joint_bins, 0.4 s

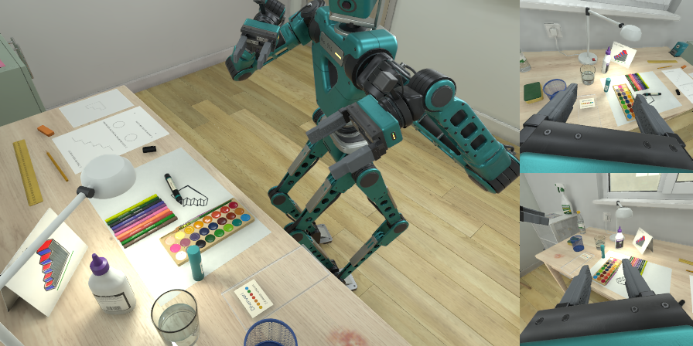R joints 55 11 -37 141 -139 87 24, 356 56 321, 54 80 -26, 84 -53 13, 53. L joints 125 122 -77 132 -87 72 10, 320 463 328, 89 1 -45, 1 -100 -2, 94. Torso joints 125. Camera 573 927 751, -20 -71 -68, -96 27 0

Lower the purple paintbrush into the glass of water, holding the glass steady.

141 107 73 102 79 157 183 93 110 91 83 99 83 103 156 255 129
